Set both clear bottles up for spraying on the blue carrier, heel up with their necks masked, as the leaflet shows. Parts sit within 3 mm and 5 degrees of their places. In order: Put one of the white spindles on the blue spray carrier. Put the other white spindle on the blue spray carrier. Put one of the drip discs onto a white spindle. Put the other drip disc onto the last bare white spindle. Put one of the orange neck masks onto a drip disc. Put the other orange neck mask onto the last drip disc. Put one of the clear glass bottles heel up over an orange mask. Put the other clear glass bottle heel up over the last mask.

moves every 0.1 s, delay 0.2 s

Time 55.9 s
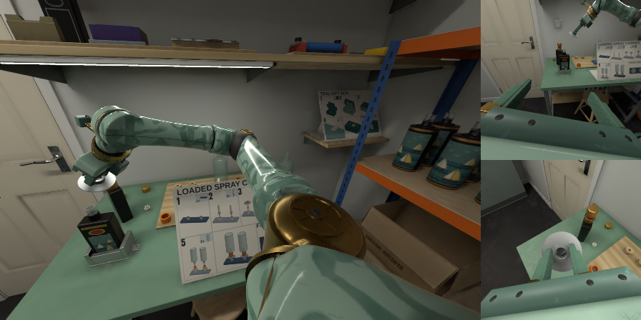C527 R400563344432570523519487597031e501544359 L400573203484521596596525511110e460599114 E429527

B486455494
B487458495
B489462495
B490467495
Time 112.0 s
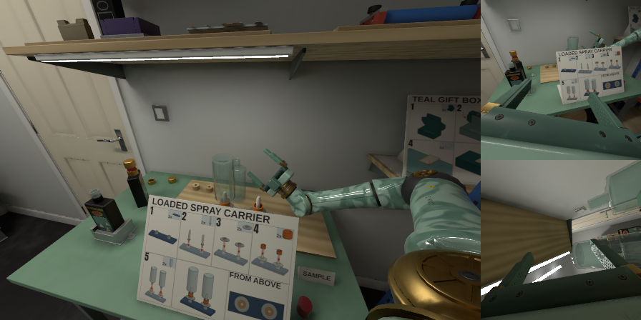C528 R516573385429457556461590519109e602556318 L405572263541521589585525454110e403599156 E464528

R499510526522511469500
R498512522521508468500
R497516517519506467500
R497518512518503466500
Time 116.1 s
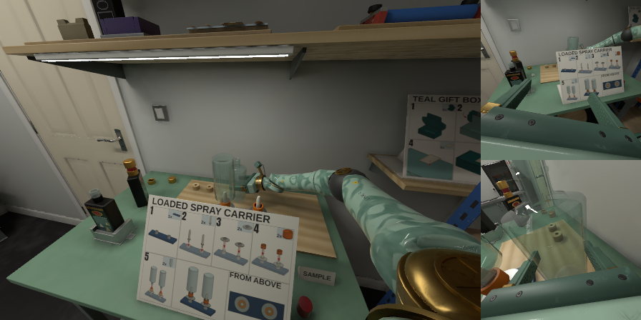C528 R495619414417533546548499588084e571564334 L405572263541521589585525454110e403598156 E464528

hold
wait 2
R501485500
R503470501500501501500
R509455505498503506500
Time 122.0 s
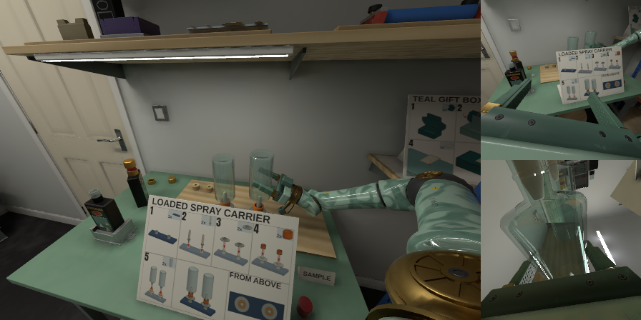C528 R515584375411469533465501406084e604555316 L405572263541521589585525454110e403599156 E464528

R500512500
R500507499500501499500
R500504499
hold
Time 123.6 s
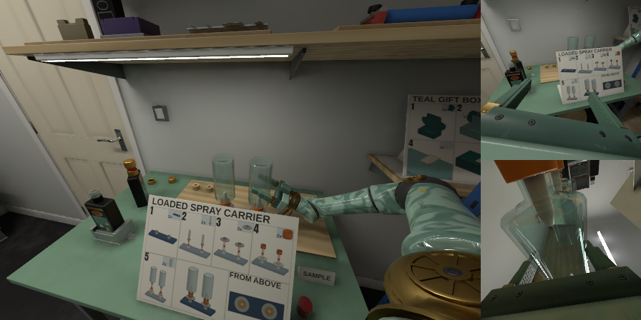C528 R515590375411469533465501406084e601559318 L405572263541521589585525454110e403599156 E464528

hold
hold
hold
R512503495
R525505491500500499500
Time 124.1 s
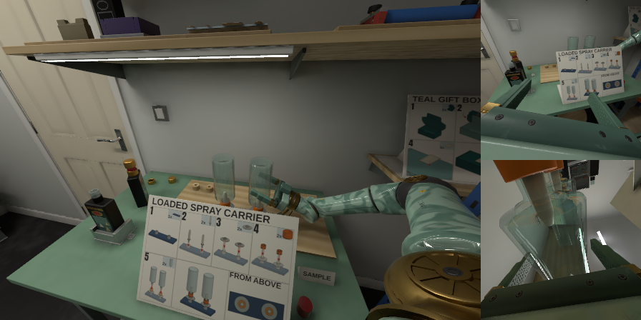C528 R515590375411469533465501406110e601559318 L405572263541521589585525454110e403599156 E464528

R531503488500500498500
R532499487499499496500
R532497488496499491500
R532494488495500486500
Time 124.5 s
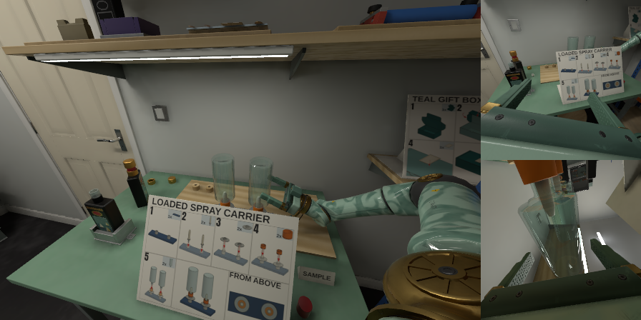C528 R525591371410471534465501406110e605556315 L405572263541521589585525454110e403599156 E464528

R533493487494500483500
R532494487494499482500
R528495489495499484500
R524496491496500487500
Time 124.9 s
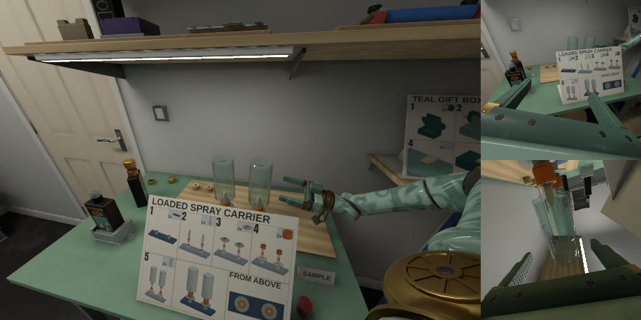C528 R540589366407494535465501406110e614543304 L405572263541521589585525454110e403599156 E464528

R518497493497500491500
R512497496498499494500
R506499498
R502500500499500499500
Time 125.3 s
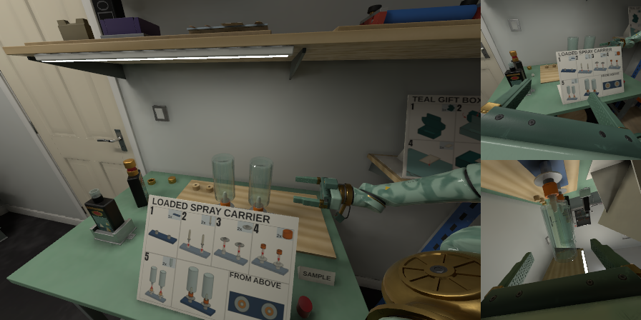C528 R549587362407512535465501406110e618531295 L405572263541521589585525454110e403599156 E464528

R500500500
hold
hold
hold
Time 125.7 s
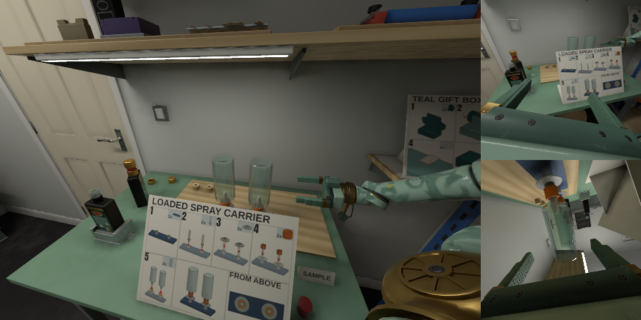C528 R550587362407514535465501406110e618529294 L405572263541521589585525454110e403599156 E464528

hold
hold
hold
hold
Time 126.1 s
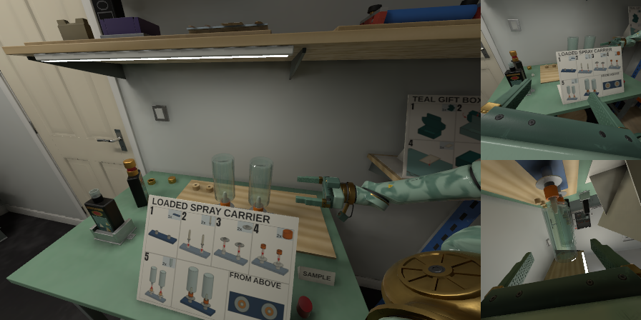C528 R550587362407514535465501406110e618529294 L405572263541521589585525454110e403599156 E464528

hold
hold
hold
hold
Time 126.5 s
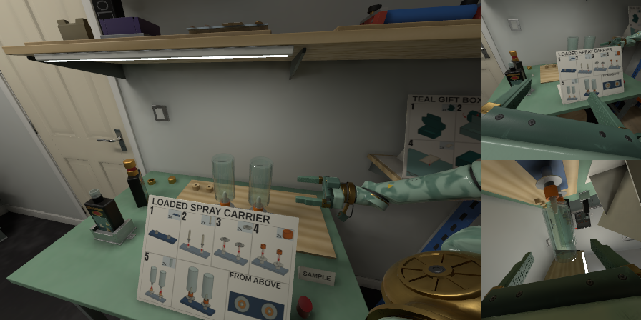C528 R550587362407514535465501406110e618529294 L405572263541521589585525454110e403599156 E464528

done
